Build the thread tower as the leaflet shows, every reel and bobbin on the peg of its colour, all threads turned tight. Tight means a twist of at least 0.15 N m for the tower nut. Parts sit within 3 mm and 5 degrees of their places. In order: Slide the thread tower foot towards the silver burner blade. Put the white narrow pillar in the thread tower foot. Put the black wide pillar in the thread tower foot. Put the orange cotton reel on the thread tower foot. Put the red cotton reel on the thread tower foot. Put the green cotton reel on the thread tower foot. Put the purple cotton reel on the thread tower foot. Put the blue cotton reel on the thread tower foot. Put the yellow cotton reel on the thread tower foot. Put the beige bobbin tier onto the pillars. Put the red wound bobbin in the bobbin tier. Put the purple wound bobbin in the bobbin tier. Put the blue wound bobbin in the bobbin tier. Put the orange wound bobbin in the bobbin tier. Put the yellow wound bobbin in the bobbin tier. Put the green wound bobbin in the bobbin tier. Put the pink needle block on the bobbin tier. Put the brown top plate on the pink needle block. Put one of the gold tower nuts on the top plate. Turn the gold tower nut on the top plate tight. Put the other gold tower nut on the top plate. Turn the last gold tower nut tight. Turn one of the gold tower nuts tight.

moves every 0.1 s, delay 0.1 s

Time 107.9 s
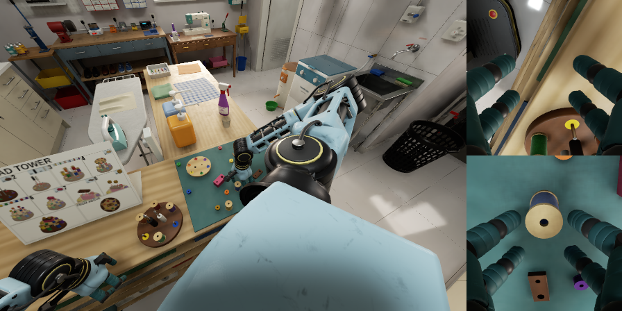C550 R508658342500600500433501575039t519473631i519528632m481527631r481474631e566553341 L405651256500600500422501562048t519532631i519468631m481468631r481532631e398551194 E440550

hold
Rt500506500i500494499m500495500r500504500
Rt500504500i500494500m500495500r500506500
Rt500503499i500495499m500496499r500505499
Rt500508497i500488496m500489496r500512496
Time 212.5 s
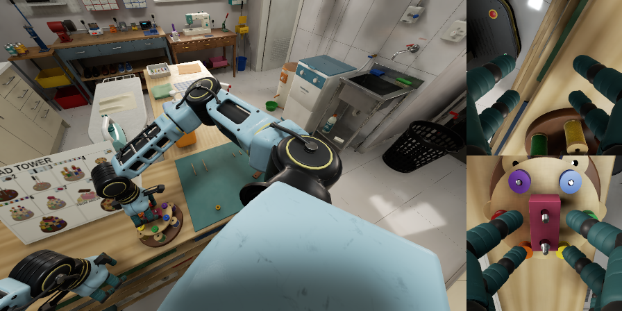C550 R425635300500600500542500409035t519475630i519526631m481526631r481475631e485554341 L406651256501600500422501562048t519532631i519468631m481468631r481532631e399551194 E440550

R518457516500516499500e525479515
R531476529500528499500e536487520
R540497539500537499500
R545511544500541499500
R546519545500542499500
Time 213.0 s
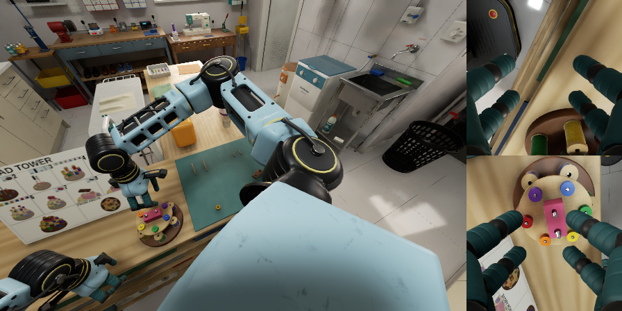C550 R433620308500600500518500402035t519475630i519526631m481526631r481475631e496545348 L406651256501600500422500562048t519532631i519468631m481468631r481532631e399551194 E440550

R546523544500542500500
R547524542500542500500
R548524540500542500500
R550524538500542499500
R551524536500542499500e554509500
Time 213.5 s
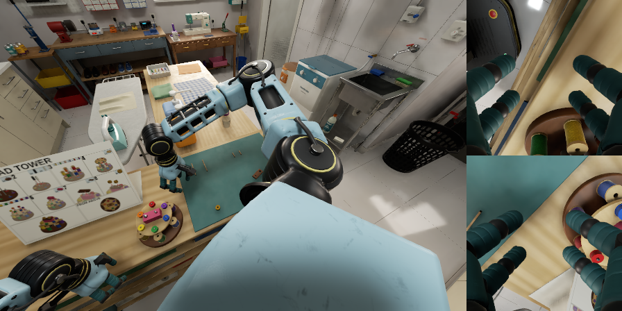C550 R451629326500600499459499409035t519475630i519526631m481526631r481475631e519550354 L406651256501600500422501562048t519532631i519468631m481468631r481532631e398551194 E440550

R553524534500542499500e553507496
R554523533501542499500
R556523531501542499500
R558523529501542499500
R560523526500542500500
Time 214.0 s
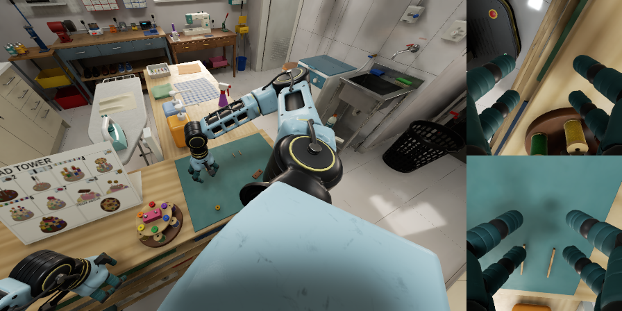C550 R472639341500600499415500448035t519475630i519526631m481526631r481475631e542554352 L406652256500600500422500562048t519532631i519468631m481468631r481532631e398551194 E440550

R562523524500542500500
R564523522501541500500
R565523520501541499500e544502472
R567524517500541499500e540499472
R568523515500541499500e536495472
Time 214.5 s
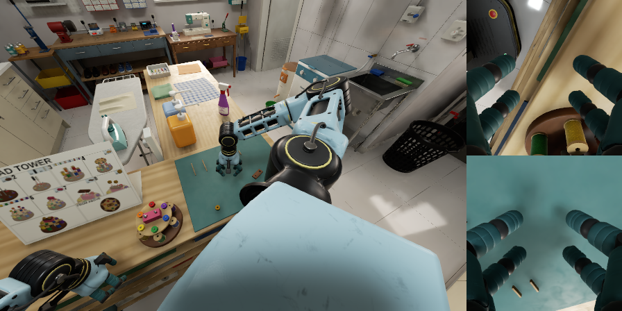C550 R497649352500600499400500505035t519475630i519526631m481526631r481475631e563555343 L405651256500600500422501562048t519532631i519468631m481468631r481532631e398551194 E440550

R569523513500541499500
R567521513501540499500
R557518510501533500500
R543513508501525500500
R526508504501515500500
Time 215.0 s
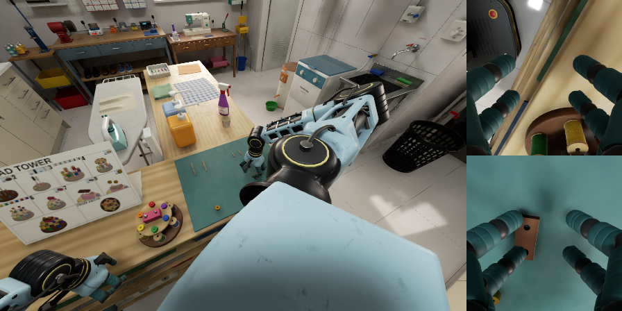C550 R524658358500600499419500558035t519475630i519526631m481526631r481475631e576553332 L405652256500600500422500562048t519532631i519468631m481468631r481532631e398551194 E440550

hold
hold
hold
hold
hold
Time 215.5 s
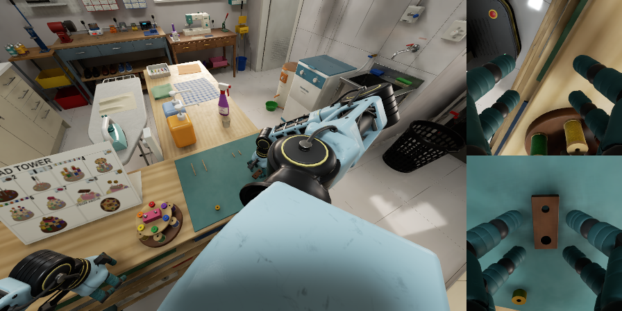C550 R530660360499600500427500568035t519475630i519526631m481526631r481475631e578553330 L405652256500600500422501562048t519532631i519468631m481468631r481532631e398551194 E440550

hold
R500499497
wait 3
R500499499
hold
hold
R499504499
R498509500500499499500
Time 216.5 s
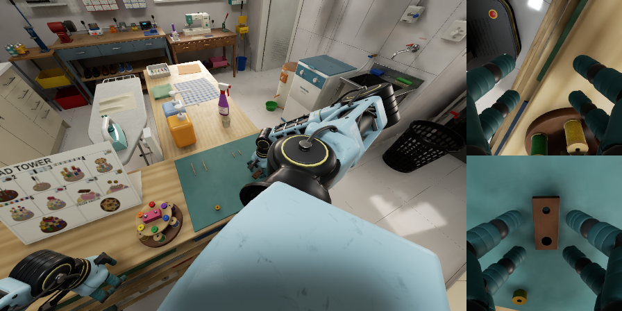C550 R530660359499600500427500568035t519475630i519526631m481526631r481475631e578552330 L405652256500600500422500562048t519532631i519468631m481468631r481532631e398551194 E440550

R498513500
R499513500e488499514
R500509499
hold
hold
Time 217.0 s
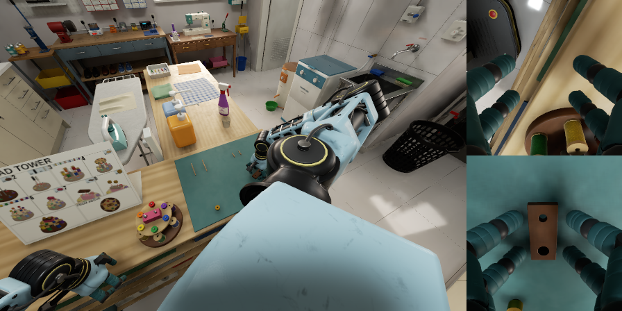C550 R530665360500600500426501568035t519475630i519526631m481526631r481475631e574553334 L405652256500600500422501562048t519532631i519468631m481468631r481532631e398551194 E440550

Rt500504500i500496500m500496500r500504500
hold
Rr500504500
Rt500504500i500496500m500496500r500504500
Rt500503501i500496501m500496501r500504501
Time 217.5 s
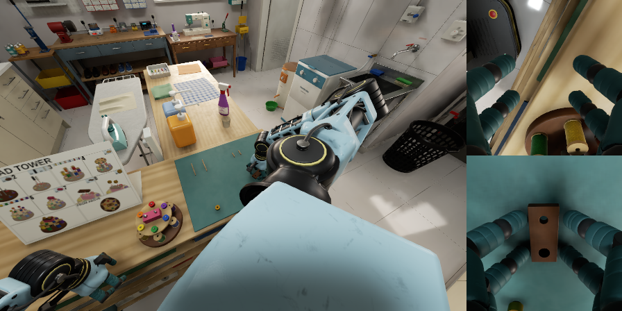C550 R529665360500600500426500568029t519478630i519523631m481522630r481478631e573553334 L405651256500600500422500562048t519532631i519468631m481468631r481532631e398551194 E440550

Rt500503501r500504501
Rt500504500i500495500m500499500r500504500
Rt500505500i500494500m500501500r500499500
Rt500502500i500496499m500496499r500504499
Rt500504498i500491497m500490497r500509497
Rr500509497
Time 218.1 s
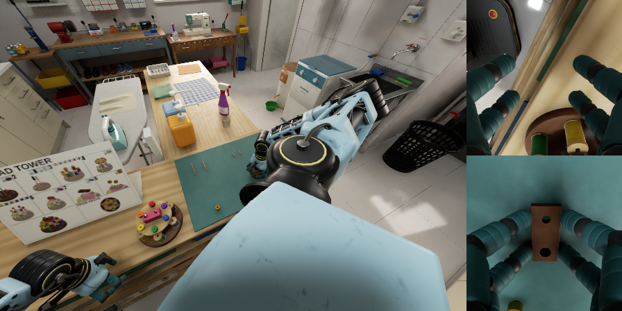C550 R529665360500600500426500568023t519482632i519521632m481520631r481481631e574553334 L405651256500600500422500562048t519532631i519468631m481468631r481532631e398551194 E440550

hold
Rm500493498r500507498
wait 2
R501497498
R500493498e502496500
R496486497500497500500e502492498
R490481493500493500500e502491498 Le499499502
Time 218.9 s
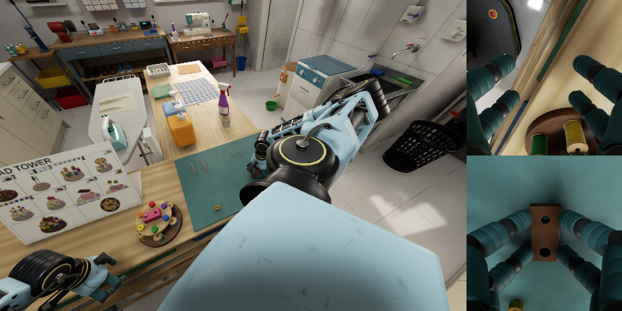C550 R530664359500600500426500568022t519482631i519520631m481519631r481482631e574552334 L405651256500600500422501562048t519532631i519468631m481468631r481532631e398551194 E440550

R476477485500482500500e498494500
R463477477500472500500e495498505
R452478472500464500500e488502511
R446480469500460500500e482505517
R445482468500458500500
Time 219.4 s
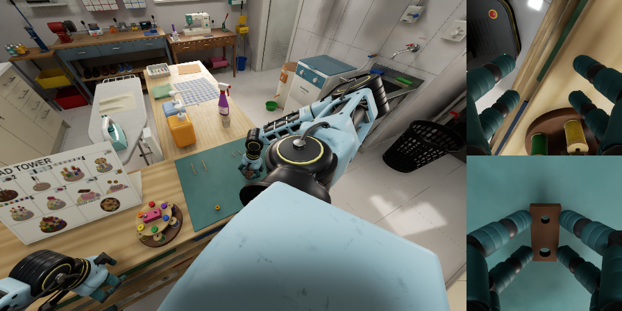C550 R517655353500600500409500541022t519482631i519520631m481519631r481482631e573550335 L405651256500600500422500562048t519532631i519468631m481468631r481532631e398551194 E440550

R444483468500458500500
R445483468499458500500
R445483467499459501500
R444483467499459501500
R444483467500459501500
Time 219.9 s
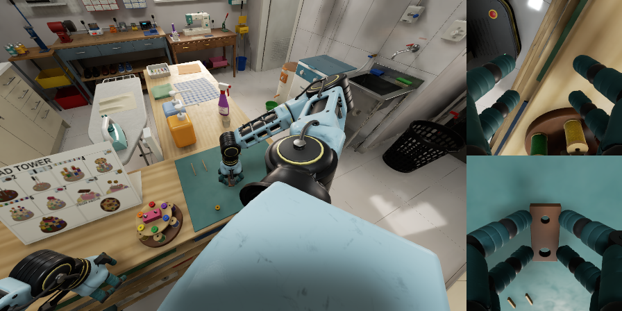C550 R494648340501600500402501482022t519482631i519520631m481519631r481482631e561554344 L405652256500600500422500562048t519532631i519468631m481468631r481532631e398551194 E440550

R445483467500458500500
R445483467500458500500
R445483467500458500500e438507515
R445483467500459501500e436502511
R445483468500459501500
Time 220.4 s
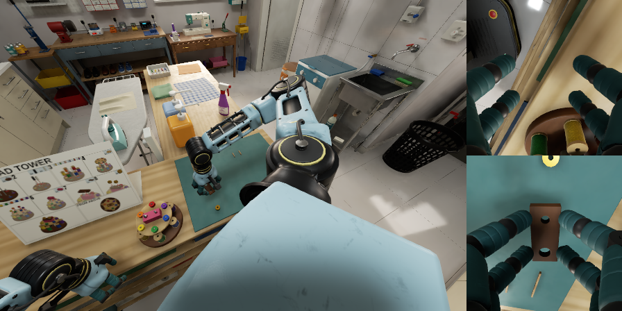C550 R471642327501600500429501430022t519482631i519520631m481519631r481482631e539558353 L406652256500600500422500562048t519532631i519468631m481468631r481532631e398551194 E440550

R445482468500458501500
R445483468500458500500
R445483467500458500500
R445483467500459500500
R445483467499459501500
